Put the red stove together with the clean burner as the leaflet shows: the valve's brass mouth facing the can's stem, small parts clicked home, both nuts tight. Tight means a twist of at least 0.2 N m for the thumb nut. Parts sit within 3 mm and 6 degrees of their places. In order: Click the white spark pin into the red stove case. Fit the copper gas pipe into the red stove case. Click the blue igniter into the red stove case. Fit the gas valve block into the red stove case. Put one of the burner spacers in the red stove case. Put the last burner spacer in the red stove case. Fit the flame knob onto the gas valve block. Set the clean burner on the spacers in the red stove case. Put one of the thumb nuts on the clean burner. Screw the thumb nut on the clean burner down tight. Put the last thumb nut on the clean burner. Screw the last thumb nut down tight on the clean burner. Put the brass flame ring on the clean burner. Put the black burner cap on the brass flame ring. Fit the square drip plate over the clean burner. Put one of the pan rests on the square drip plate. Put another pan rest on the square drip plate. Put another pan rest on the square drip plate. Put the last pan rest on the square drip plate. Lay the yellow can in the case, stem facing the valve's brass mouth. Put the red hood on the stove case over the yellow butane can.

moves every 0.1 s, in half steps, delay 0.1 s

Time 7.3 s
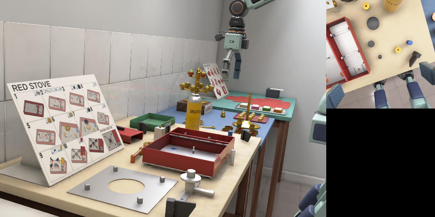C511 R575535605501600500548500588138e647430570

hold
B500501500
B500503500
B500507501
B501511502
B501514502
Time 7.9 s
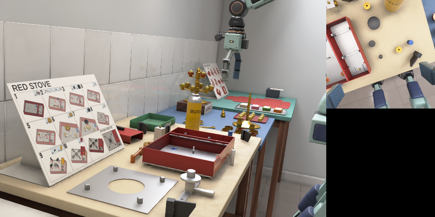C511 R574535604501600500548500588138e647430569

B501517502
B501520503
B501523504
B501526504
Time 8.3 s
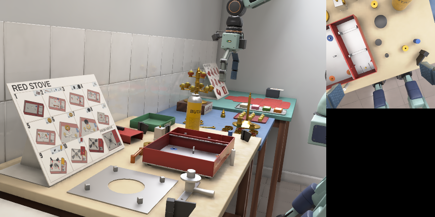C511 R569535596501600500547500588138e641430560

B501528504
B501531504
B501533505
B501534505
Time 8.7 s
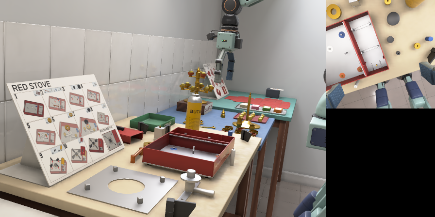C511 R563535583501600500546500589138e635430549

B501536505
B502537505
B502538505
B502538506
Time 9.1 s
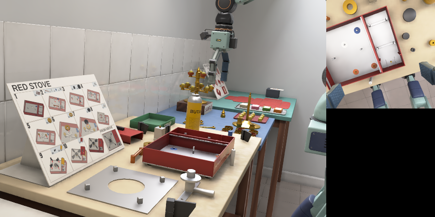C511 R554535568501600500544500590138e627430534

B501539506
B501539506
B501539505
B502538505
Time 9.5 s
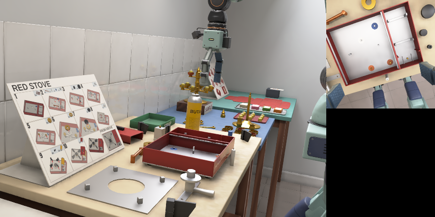C511 R546535551501600500543500590138e619430519

B502537505
B501536505
B501534505
B501532505
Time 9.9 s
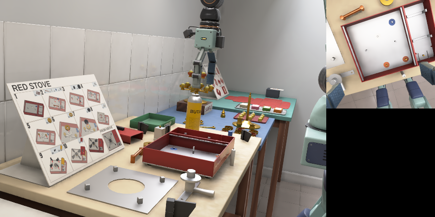C511 R538535535501600500541500591138e612430504

B502530505
B501528504
B501526504
B501523503
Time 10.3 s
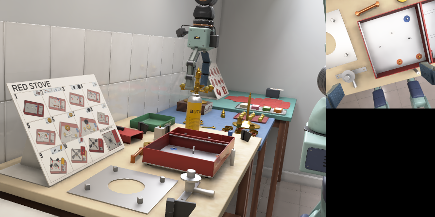C511 R531535522501600500540500592138e606430493

B501519503
B501516502
B500513502
B500510501
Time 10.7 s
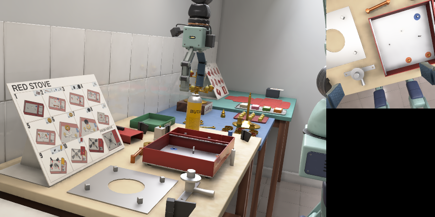C511 R528535514501600500539500592138e603430486

B500506501
B501503501
hold
hold
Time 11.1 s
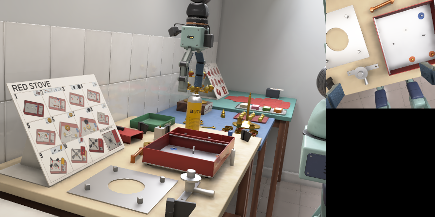C511 R527535512501600500539500592138e602430484

hold
R504488511500500500460
R507476529500502500460
R519476553500502500460
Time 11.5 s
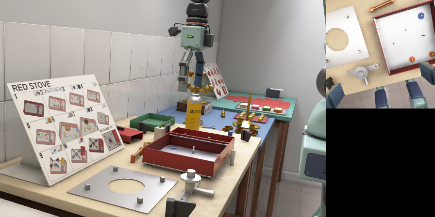C511 R527533514501600500539500592136e603430485

R536486570500502500460
R557502585500502500460
R577516589500504500460
R587532579500504500460
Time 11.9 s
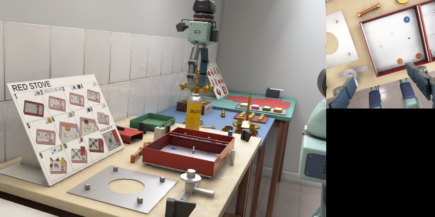C511 R537532529500600499541500591084e606429487

R591546565502504499460
R589564549502504499468
R590578536502504499500
R579588523
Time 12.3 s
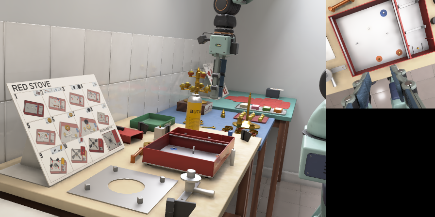C511 R556543542500600499544501590031e609429488

R567596512502502499500
R550596505502504499500
R536590501
R523578499502502499500
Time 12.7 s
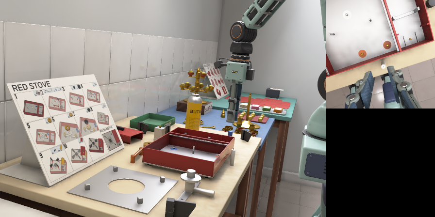C511 R569562545500600500545501589031e605430493

R514566498500502500500
R506548498500502500500
R504534499
R500518500
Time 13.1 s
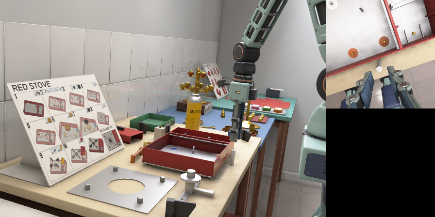C511 R573576544500600500547501588031e596434500

hold
hold
hold
hold
R499512498
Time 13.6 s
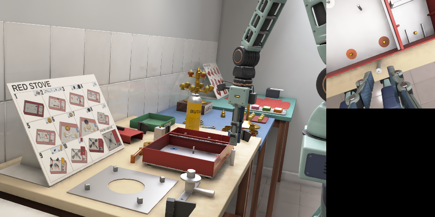C511 R573579544500600500547500588031e595435502

R498524494
R498528494
R499528496502502499500
R499526496
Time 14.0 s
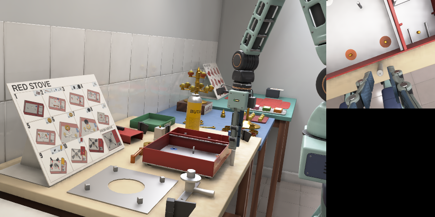C511 R572583543500600500547500588031e591437505

R499524498
R500520500
R500516500
R500508500
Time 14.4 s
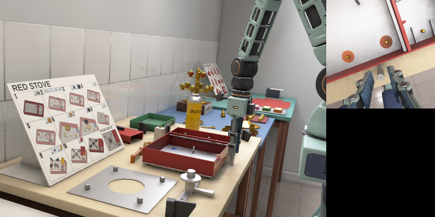C511 R572588543500600501548499588031e588439508

hold
hold
R500500500500500500469
hold
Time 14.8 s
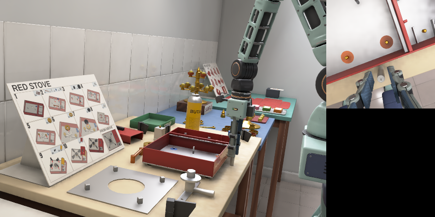C511 R572589543500600501548499588031e588439508

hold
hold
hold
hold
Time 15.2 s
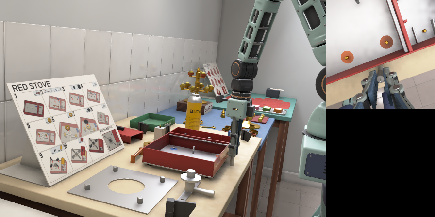C511 R572589543500600501548499588013e588439509

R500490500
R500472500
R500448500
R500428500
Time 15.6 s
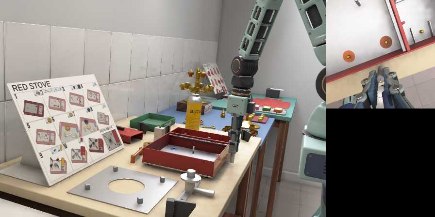C511 R572585543500600501548499588012e590438506

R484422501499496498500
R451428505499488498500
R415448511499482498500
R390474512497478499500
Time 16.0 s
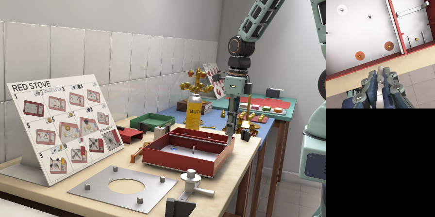C511 R562568544501600501541499591014e597433496

R380496512498478501500
R378506512501478502500
R385516510501480502500
R402526509499482503500
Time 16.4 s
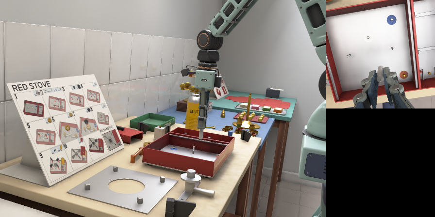C511 R537569547502600500525500597012e582440501

R423536508499484504500
R446544507501486504500
R468544504501490504500
R486536502501492502500
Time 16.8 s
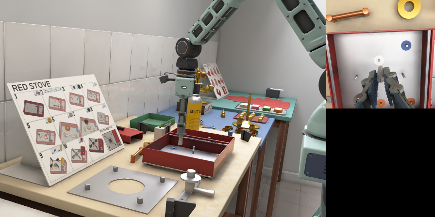C511 R524578549501600500515500599012e572447506

R496524501
R500512500
hold
hold
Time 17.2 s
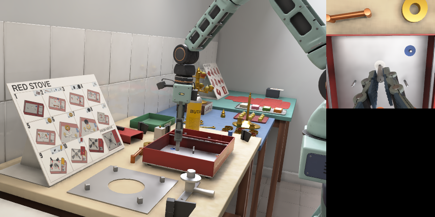C511 R524581549500600500513500599012e570449507

hold
R500502500
R499506498
R497510497
R497512497
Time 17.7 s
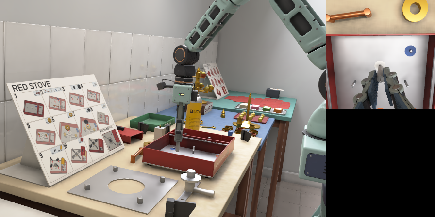C511 R524582549500600500514500599012e569449507

R497510499
R500510500
R500510500
R500510500
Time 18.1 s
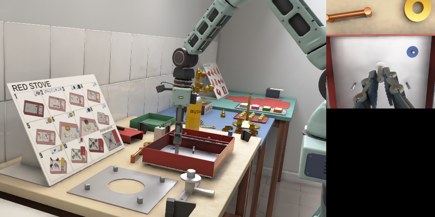C511 R523584548500600500513500599012e569450508

R500510500
R500512500
R500514500
R500518500
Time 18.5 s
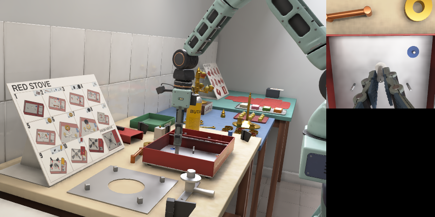C511 R524585548500600500513500599012e568451508

R500520500
R500522500
R500518500
hold
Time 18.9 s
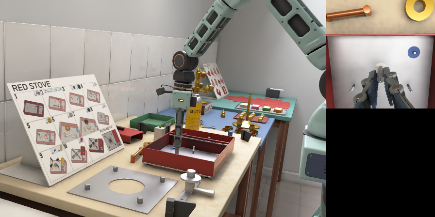C511 R524586548500600500513500599012e567452509

R500516500
R500512500
R500508500e494504494
R500502500
R500500500
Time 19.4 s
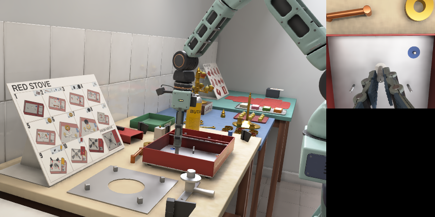C511 R524586548500600500513500599012e567452508

R500498500
hold
hold
hold
hold
R500498500500500500519
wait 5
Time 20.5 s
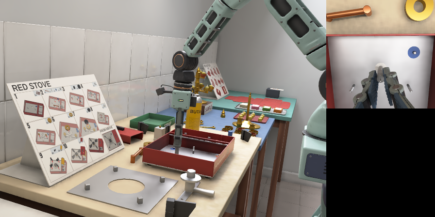C511 R523586548500600500513500599015e567451508

R500500500
hold
R500496500
R500478500
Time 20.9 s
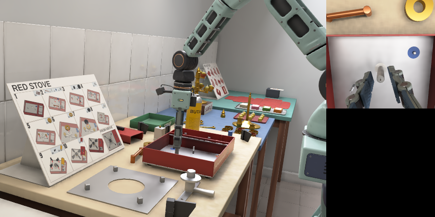C511 R523586548500600500513500599032e567451507

R497458499502496499500
R489446499501484496500
R475450495499470492500
R452466495500452487500
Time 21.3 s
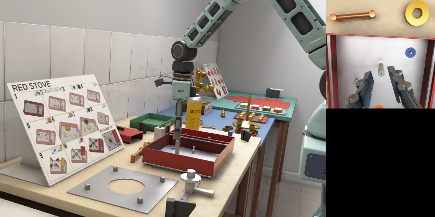C511 R521575548503600500502500600032e570448505

R434484490499440484500
R427496488496436482500
R427500490494436483500
R427504490493438483500
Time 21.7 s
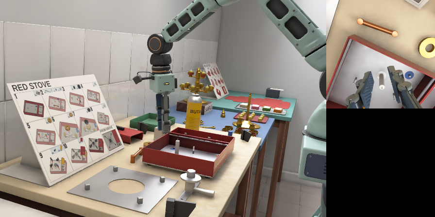C511 R508573546514599502462504592032e563455506

R425508489491438484500
R427512490488438483500
R432516491489440485500
R441524492487446487500
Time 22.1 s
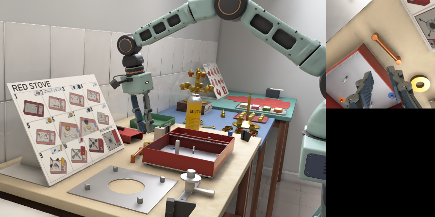C511 R492575544526596503426518564032e550471509

R454532494487452487500
R474538498488460489500
R491538499491468490500
R500528500494478494500
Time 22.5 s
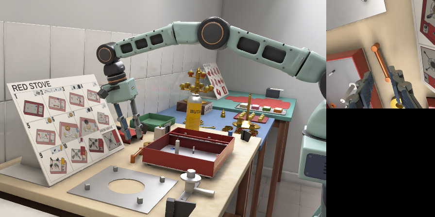C511 R484582543535594504410532531032e539496511

R503520501497486497500
R503510501497492499500
R500502500
hold
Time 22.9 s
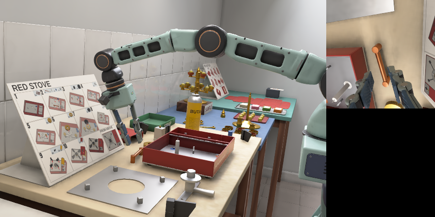C511 R484585543537593505409535524032e539499511

hold
R502514499500502500497
R504528499
R511538501
R513538502
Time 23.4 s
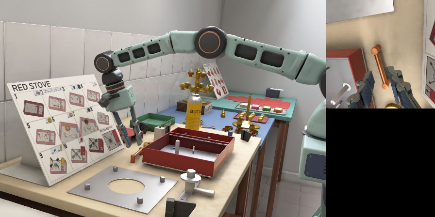C511 R485589543537593504409535524029e539500511

R513534502
R511526501
R506516500
hold
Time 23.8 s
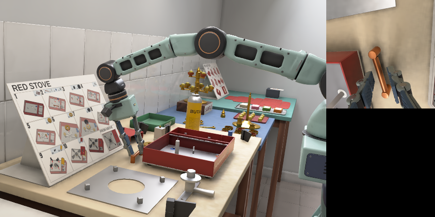C511 R487596543537593504409535524029e539499512

hold
R500500500501500502471
hold
hold
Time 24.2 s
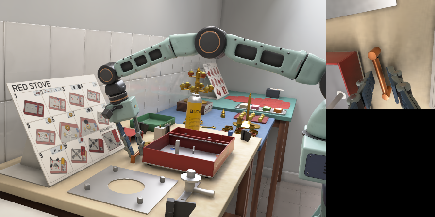C511 R487596543536593505409534524021e539498512

hold
hold
hold
R500496500
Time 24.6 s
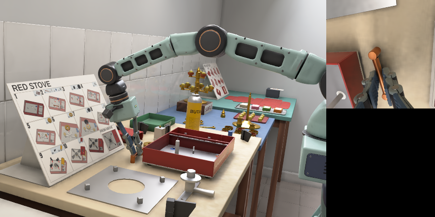C511 R487596543536593505409534524010e539498512

R500480500
R502460499
R506436492500502500500
R511416482499504498500
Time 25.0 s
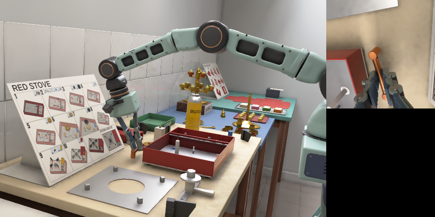C511 R488588543536593505409533525010e541492511

R524410458499504498500
R540416435499504498500
R554434413499504498500
R561456402499504498500
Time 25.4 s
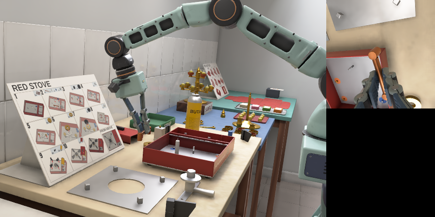C511 R496570530536593503410533528010e549471505

R560478405499504498500
R551490412499504498500
R545498424499504496500e524462463
R537502440499504498500
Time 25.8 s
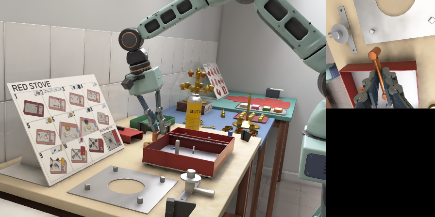C511 R507567511536593503411534530010e557457496

R528506455
R517504469
R509502482
hold
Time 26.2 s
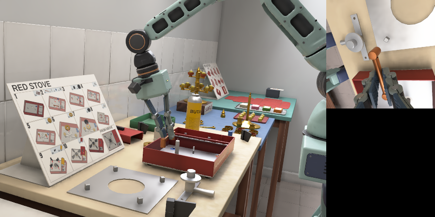C511 R512568504537593502411534531010e559454493

hold
hold
B500499500
B500496500
B500492500
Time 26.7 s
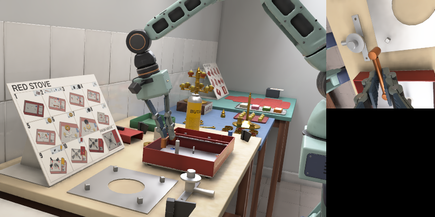C511 R512568504537593502411534531010e559454493

B500488500
B500484500
B500480499
B500476499
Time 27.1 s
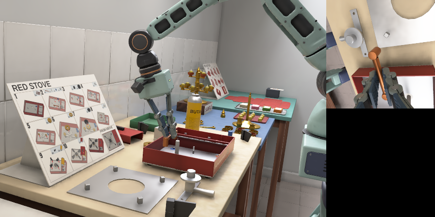C511 R514568509537593502411534531010e562454499

B499473500
B499471500
B499468499
B500466499
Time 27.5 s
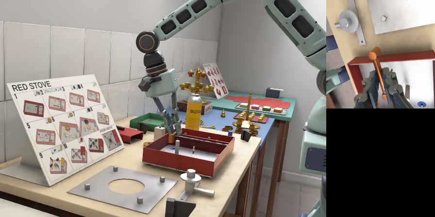C511 R519568520537593502411534532010e567454511

B500464499
B500463500
B499463500
B499462499
